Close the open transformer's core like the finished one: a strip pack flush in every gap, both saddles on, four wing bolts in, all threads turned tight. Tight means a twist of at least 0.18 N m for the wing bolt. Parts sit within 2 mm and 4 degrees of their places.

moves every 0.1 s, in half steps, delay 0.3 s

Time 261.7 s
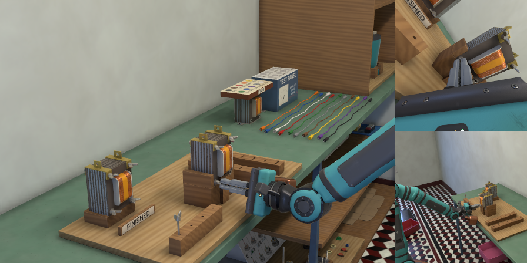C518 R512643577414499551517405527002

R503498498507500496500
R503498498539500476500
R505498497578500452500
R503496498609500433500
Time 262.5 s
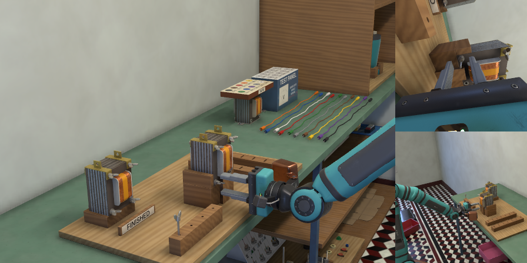C518 R512643577414500552492401488034

R503498501634500419500
R502498499635500421500
R500498500634500419500
R500498500634500419500
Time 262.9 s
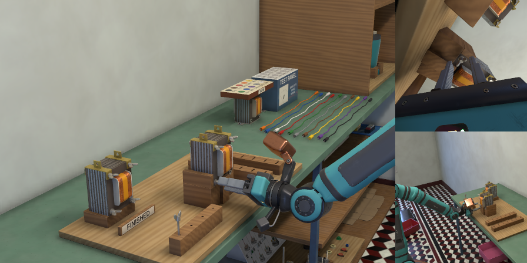C518 R512643577414500552457444429034

R500496500634500419500
R500496500632498420500
R502496499627498423466
R503498501593498444500
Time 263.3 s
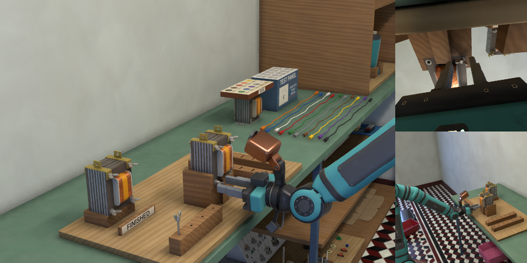C518 R512643577415500552450524417034

R503498501555500467500
hold
R503498501502500499500
R502498499462500523500
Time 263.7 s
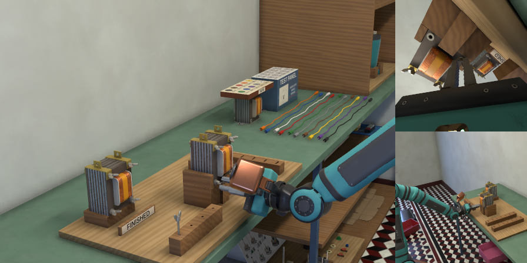C518 R512643577414500551471582451003

R502498499421500547500
R500498500388500566500
R501498502375500575500
R501496502370500579500
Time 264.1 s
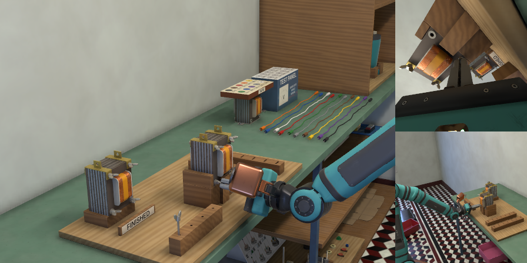C518 R512643577414500551469580449002

R501496502368502580500
R501496502366502581500
R501496502365502579500
R501496502365502579500
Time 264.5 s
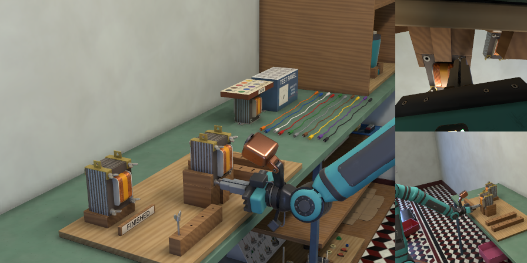C518 R512643577414500551450517415002

R501496502365500579500
R503496501366500581500
R503498501366500581500
R503498501365500579500
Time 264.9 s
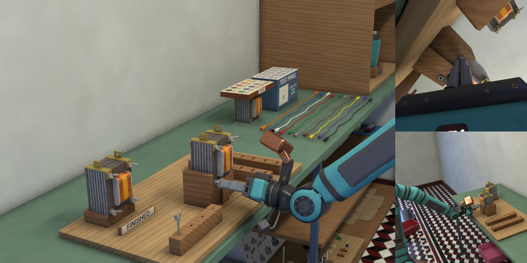C518 R512643577414500551460438432002

R504498502370500576500
R504498502405500555500
R504498502442500532532
hold
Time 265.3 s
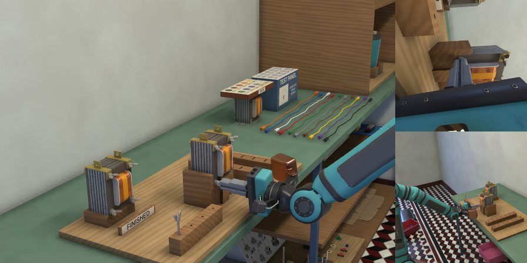C518 R512643577414499551497400493002

hold
hold
R502498499507500496500
R502498499542500476500
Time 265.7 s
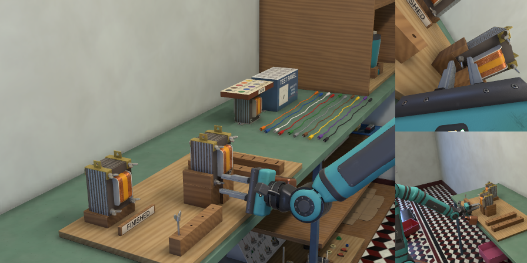C518 R512643578414500551516405527034

R503496498579500453500
R503496498610500435500
R503496498625500425500
R503498498631500423500
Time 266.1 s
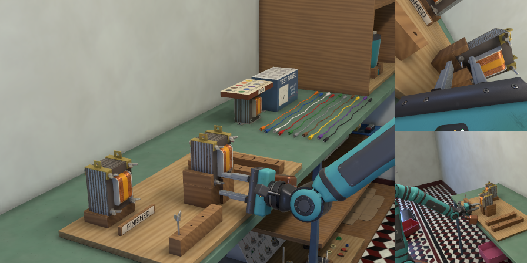C518 R512643578414500551507401511034

R503498501635500421500
R503498501635500421500
R503498501635500421500
R500498500635500421500
